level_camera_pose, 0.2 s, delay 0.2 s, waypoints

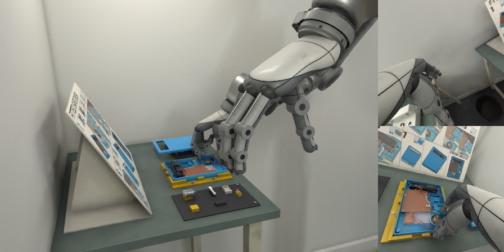R 43 377 935, -4 98 -19, -98 0 21, 6, tips 17 35 123, 18 67 124, 7 47 80, -11 43 71. L 101 158 406, 0 100 0, 92 0 39, 104, tips 9 10 133, 25 -112 135, 6 -113 135, -11 -113 131. Base. Camera 410, -1 29 96, 100 4 0
R511594484496598481402500521006t500500500i500500500m500500500r500500500 L525540352500600500592500539104t500500500i500500500m500500500r500500500 B500500500

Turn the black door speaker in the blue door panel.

R511598483497598481402501521006i500500499
